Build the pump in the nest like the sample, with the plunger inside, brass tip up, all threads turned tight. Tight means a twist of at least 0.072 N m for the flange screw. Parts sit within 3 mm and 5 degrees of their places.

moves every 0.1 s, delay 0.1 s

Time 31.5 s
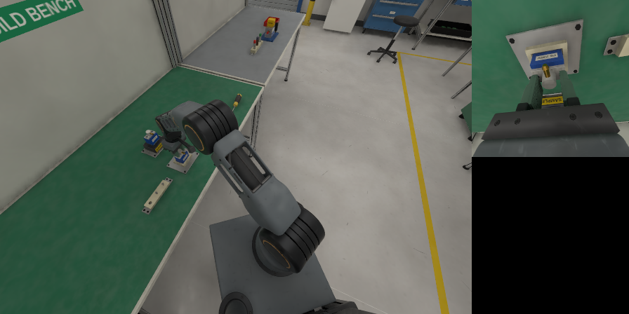C555 R430667374492600503461500408034e485572321

hold
R500495500500500500488
R500486500
R500478499
R499475497
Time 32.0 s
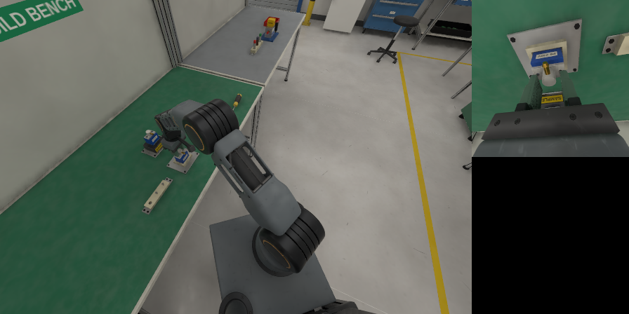C555 R430663374491600503461500408034e486570319

R496481490
R491494481499499498500
R486504470
R481511460499500497500
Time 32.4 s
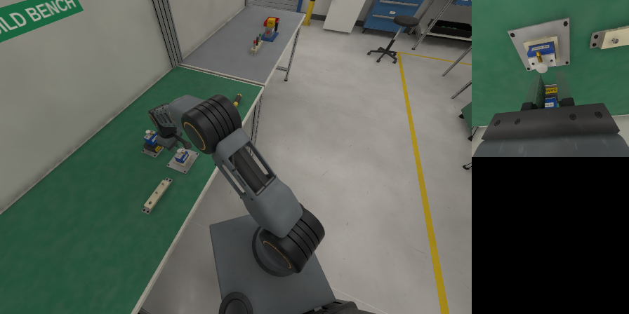C555 R428657369492600503462500408022e485567316

R479513454499500497500
R478514452498500497500
R480514456498500497500
R483513464499500497500
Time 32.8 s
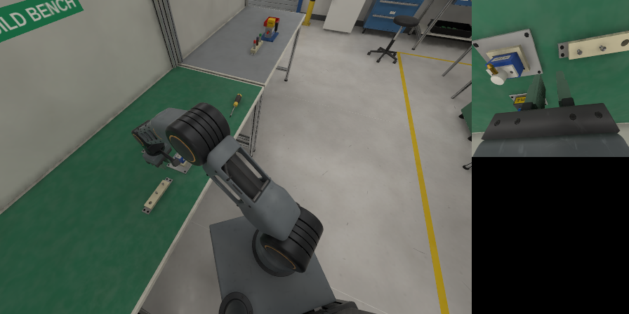C555 R420662350497600501462500407022e479567309

R488514475
R494516487
R499514496499500500500
R500507500
